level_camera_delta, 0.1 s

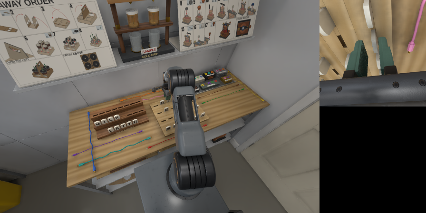R 56 718 661, -1 100 0, -40 0 92, 21. Base. Camera 804, 0 79 62, 100 0 0

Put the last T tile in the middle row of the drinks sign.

R514505507500500500500 B500500500
